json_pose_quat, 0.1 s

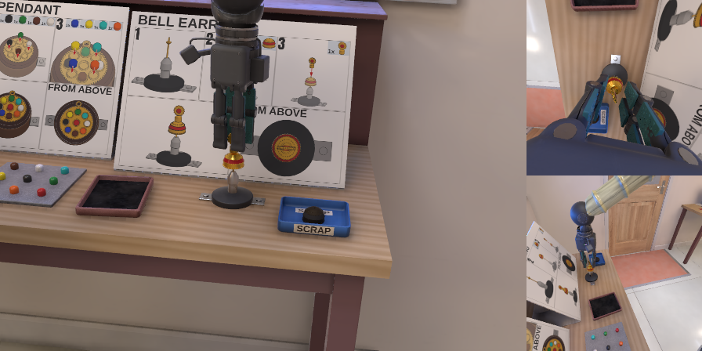R 699 0 116, 0 0 -100, 59 81 0, 30. Camera 454 -835 425, 31 86 -40, 95 -32 5
{"arm": {"position": [0.699, 0.000, 0.116], "rotation": [0.002, 0.310, 0.951, -0.001], "gripper": 0.030}}

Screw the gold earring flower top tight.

{"arm": {"position": [0.700, 0.000, 0.115], "rotation": [0.002, 0.080, 0.997, 0.000], "gripper": 0.000}}
